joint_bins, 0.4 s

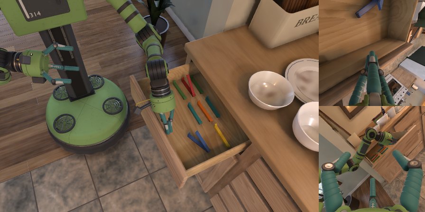R joints 6 13 -14 142 -119 62 -18, 394 22 263, 43 90 -7, 90 -44 -6, 102. L joints 41 26 -24 87 28 -82 132, 648 247 86, 57 -3 -82, 77 37 52, 2. Torso joints 651. Camera 956 23 843, -46 27 -85, 43 90 5

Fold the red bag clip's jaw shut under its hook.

128 128 128 128 127 128 129 255 134 98 111 127 103 118 150 0 128
